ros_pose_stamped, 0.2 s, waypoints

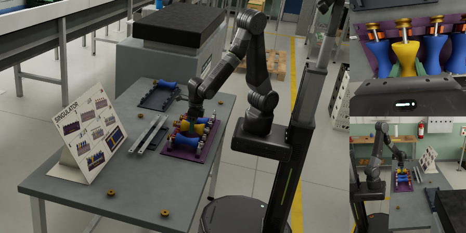R 360 237 80, 0 -1 -100, 0 -100 1, 34. Base. Camera 82 1790 916, 21 -87 -44, -96 -28 9
pose: {position: {x: 0.3597, y: 0.2368, z: 0.0805}, orientation: {x: 1.000, y: 0.002, z: -0.002, w: 0.003}}
gripper: {position: 0.0344}
base: {forward: 0.0000, left: 0.0000, turn_left: 0.000}

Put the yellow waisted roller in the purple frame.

pose: {position: {x: 0.3649, y: 0.2370, z: 0.0582}, orientation: {x: 1.000, y: 0.002, z: 0.000, w: 0.002}}
gripper: {position: 0.0000}
